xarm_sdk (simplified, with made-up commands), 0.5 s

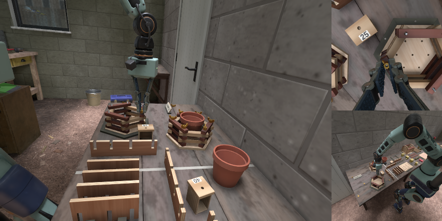R 391 338 100, 0 1 -100, -97 25 0, 11. Base. Camera 379 -252 334, 16 91 -38, 99 -14 8
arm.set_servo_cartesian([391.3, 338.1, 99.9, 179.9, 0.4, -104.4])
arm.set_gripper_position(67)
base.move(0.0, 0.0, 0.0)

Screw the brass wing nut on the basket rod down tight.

arm.set_servo_cartesian([391.3, 338.1, 100.0, 180.1, 0.3, -123.1])
arm.set_gripper_position(235)
base.move(-0.1, 0.1, 0.0)
